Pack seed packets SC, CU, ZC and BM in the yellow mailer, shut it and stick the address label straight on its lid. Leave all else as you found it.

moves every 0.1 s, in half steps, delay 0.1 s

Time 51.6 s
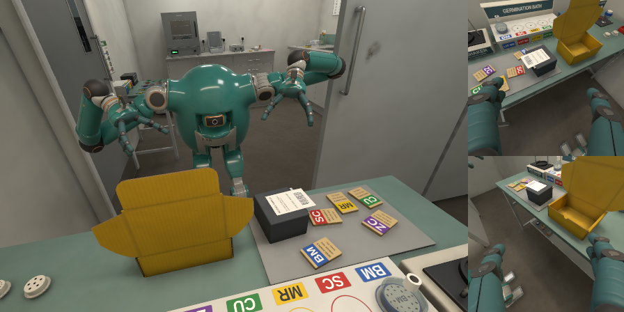C530 R427574409570561463451502413126t500425646i512574647m488574647e346595457 L540567420473566430406496533126t500575645i512426647m488426647e610545510

hold
R500494500e492486508 L500494500
R500480500e480458519 L500480500e502490498
R500464502498500500500e473434527 L500464502498500500500e501478496
R500452502e475422526 L500450502e500464498
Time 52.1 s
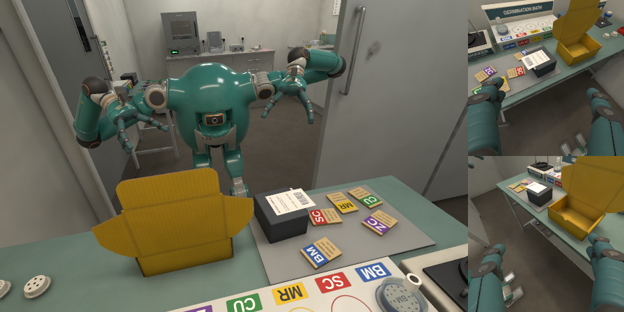C530 R427570410570561462451502413126t500425646i512574647m488574647e343587460 L540562420473565429406497533126t500575645i512426647m488426647e610542510

R500442500e480416521 L500444502e498454498
R498444500e484422518 L500444500e498448500
R498450500e488430519 L498450500500500498500e497446505
R500456500e490438519 L498456500e495446507
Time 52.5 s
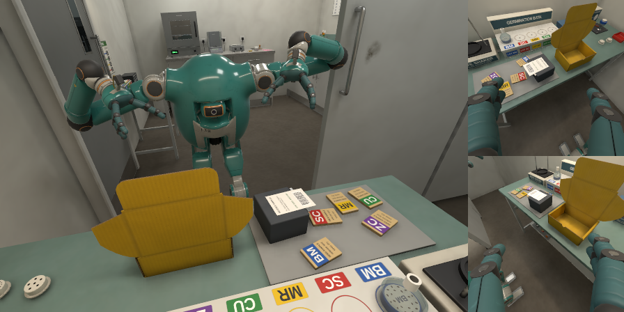C530 R427559410570561462451501413126t500425646i512574647m488574647e340573463 L540551421473565429406497533126t500575645i512426647m488426647e610534510

R500462500e492440518 L500460500500500500500e496446509
R500470500e493444522 L502470498e497444513
R502486498e493454524 L502486498502500502500e495448513
R500502498502500500500e493476516 L500502498e497474505
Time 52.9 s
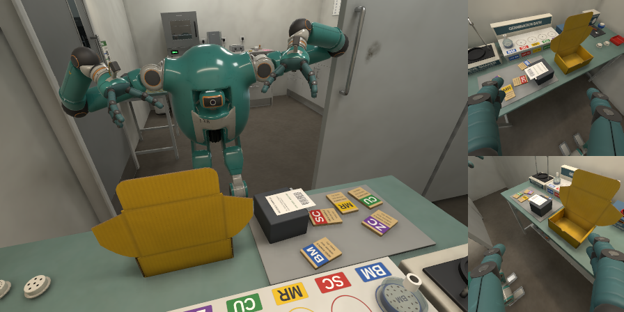C530 R427551410570561462451501413126t500425646i512574647m488574647e338557469 L540543420473565429406497533126t500575645i512426647m488426647e609519513

hold
L500500500
hold
hold
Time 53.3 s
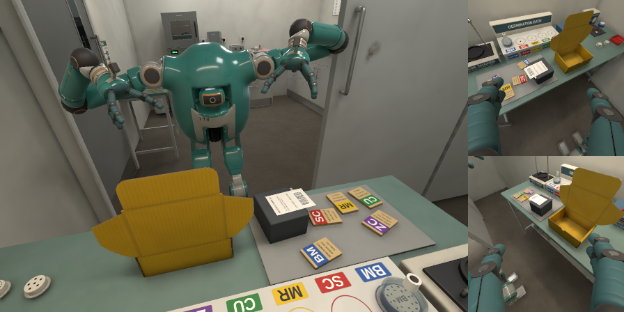C530 R427552409570561463451502413126t500425646i512574647m488574647e337557469 L540545420473566430406496533126t500575645i512426647m488426647e608519513

B503500501
B514499506
B529498512
B541498517
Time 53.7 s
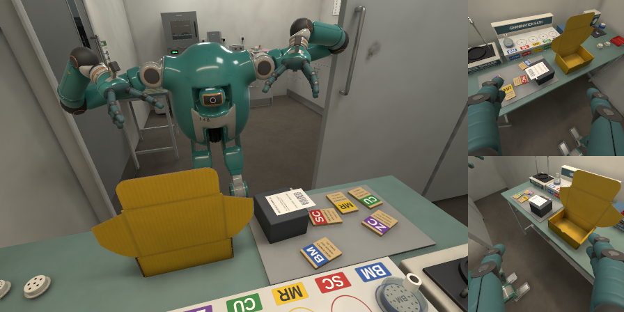C530 R429551407570561463452502412126t500425646i512574647m488574647e338557466 L541544419474565429405497532126t500575645i512426647m488426647e609519511

R502504489 L502504489502500500500 B544498518
B537498515
B521499509
hold
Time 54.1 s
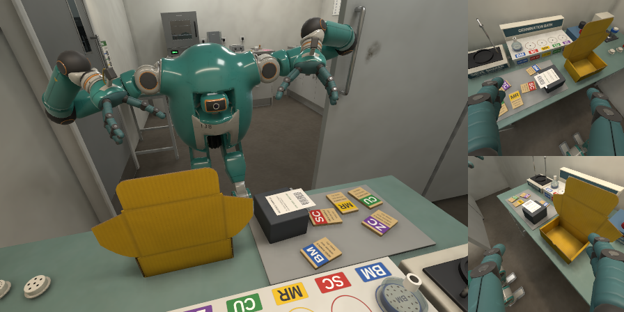C530 R437552384572561467457503410126t500425646i512574647m488574647e343557440 L549545402477566429404496527126t500575645i512426647m488426647e611519500

hold
hold
hold
hold
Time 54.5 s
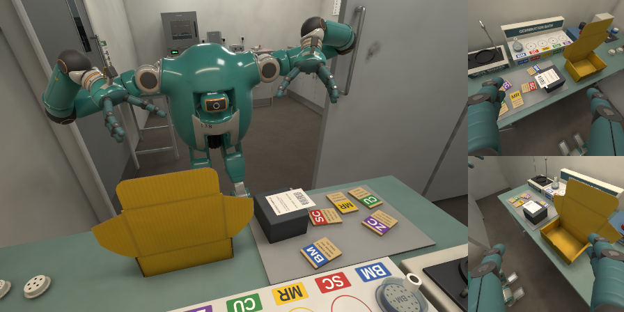C530 R437551386572561467457502410126t500425646i512574647m488574647e343557441 L548544404477566428404497527126t500575645i512426647m488426647e611519500

hold
hold
hold
L500502500500500502500
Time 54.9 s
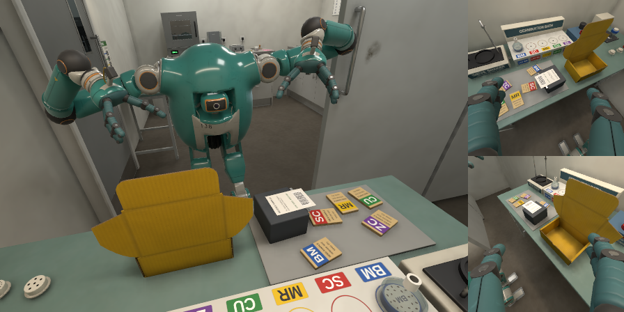C530 R437551386572561467457502410126t500425646i512574647m488574647e343557440 L548544404477566428404496527126t500575645i512426647m488426647e611519500

L496504501502498508500
L490506502505496513500
L486508503509494521500
L483510506510490528500
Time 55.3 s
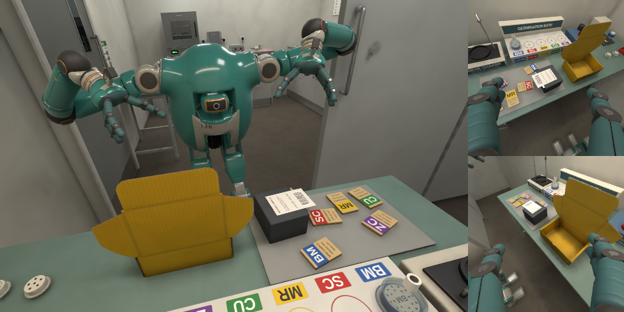C530 R437551386572561467457502410126t500425646i512574647m488574647e343557440 L546546405473566430404486524126t500575645i512426647m488426647e611520500

L479512507514488536500
L475514508518486543500
L471512509522482551500
L467510509525480556500
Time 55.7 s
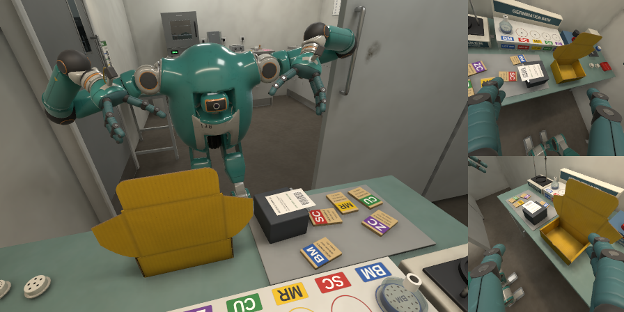C530 R437551386572561467457502410126t500425646i512574647m488574647e343557440 L542548406462565434410459512126t500575645i512426647m488426647e612522500

L465508510530478561500
L463504510534476568500
L463496508537474574500
L462486504543474581500
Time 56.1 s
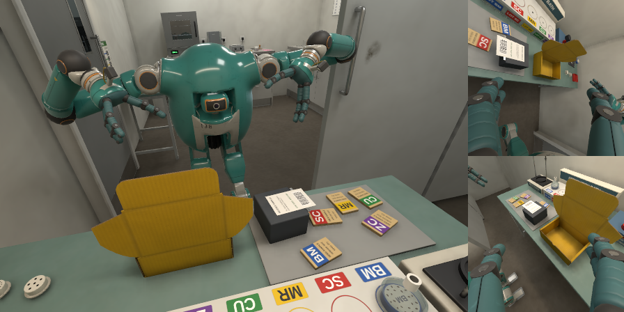C530 R437551386572561467457502410126t500425646i512574647m488574647e343557440 L533549408443557440440422483126t500575645i512426647m488426647e613527501

L465470498546472588500
L471450490548470596500
L483430479551470608500
L501408467553470617500
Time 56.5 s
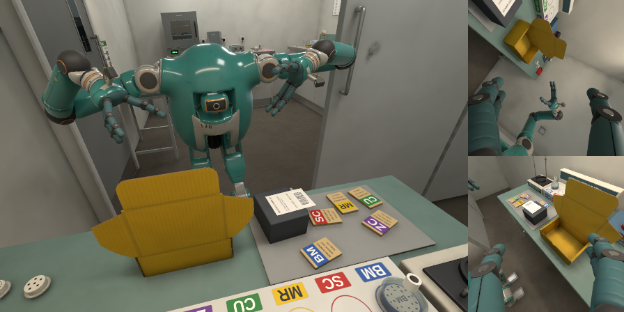C530 R437551386572561467457502410126t500425646i512574647m488574647e343557440 L526540407425531442508416446126t500575645i512426647m488426647e614534500

L526394453553472626500
L555392443553472634500
L586404434553474638500
L610426432553476638500
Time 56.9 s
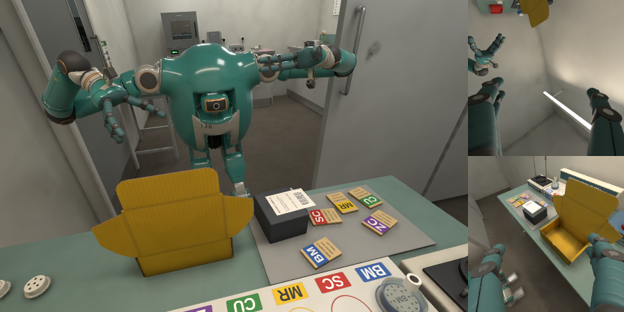C530 R437551386572561467457502410126t500425646i512574647m488574647e343557440 L534516396432485428574488433126t500575645i512426647m488426647e614541499

L628456430551478638500
L637488433549478639500e497536484
L638522438547478637500e497532484
L634550447542476632500e497530486
